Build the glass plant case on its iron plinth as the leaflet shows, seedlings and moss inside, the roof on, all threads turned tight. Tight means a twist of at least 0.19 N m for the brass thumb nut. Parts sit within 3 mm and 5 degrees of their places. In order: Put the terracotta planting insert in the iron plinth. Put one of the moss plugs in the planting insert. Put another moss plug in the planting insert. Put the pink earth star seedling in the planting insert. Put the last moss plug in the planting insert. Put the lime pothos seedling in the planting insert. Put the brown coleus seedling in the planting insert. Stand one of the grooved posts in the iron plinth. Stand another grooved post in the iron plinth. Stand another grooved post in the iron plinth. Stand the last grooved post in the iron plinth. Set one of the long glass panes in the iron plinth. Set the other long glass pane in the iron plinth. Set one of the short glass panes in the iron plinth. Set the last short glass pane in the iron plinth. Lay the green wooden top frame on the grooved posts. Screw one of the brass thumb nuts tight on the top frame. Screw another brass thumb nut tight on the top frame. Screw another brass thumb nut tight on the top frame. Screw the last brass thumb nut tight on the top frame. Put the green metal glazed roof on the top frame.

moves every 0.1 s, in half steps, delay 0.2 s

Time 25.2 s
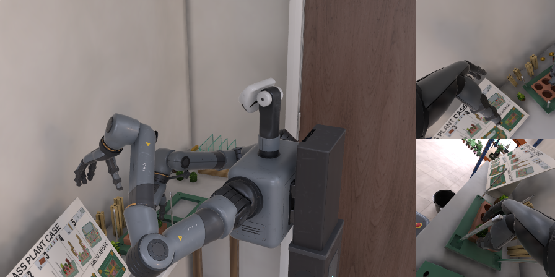C523 R448737629501600501451502413043t516517624i526577625m506576624r487540567e527714699 L418672574500600500588500452096t517513622i529394623m506393625r482393621e460678493

R504414507500502500500
R506420522500504500500
R513444545500506500500
R520476571500510500500
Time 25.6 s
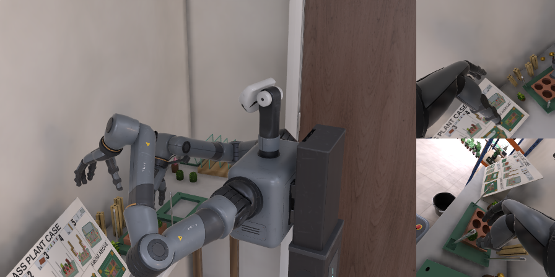C523 R449720631500600501450501413043t516517624i526576625m506576624r487540567e524707701 L418672574500600500588500452096t517513622i529394623m506393625r482393621e460678493

R527500591499514499500
R529514602499514499500
R531522607500514500500
R531524607500516500500
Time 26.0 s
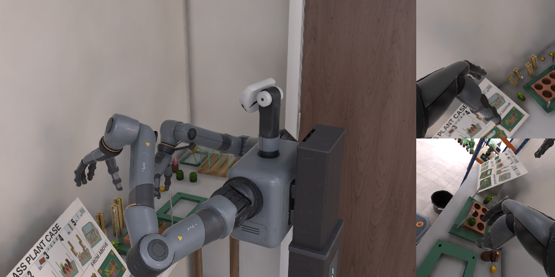C523 R455719652500600500441501419043t516517624i526576625m506576624r487540567e537707708 L418672575500600500588500452096t517513622i529394623m506393625r482393621e460678493

R531524607500516500500
R529522608500516500500
R531522607500516500500
R531524607501516499500
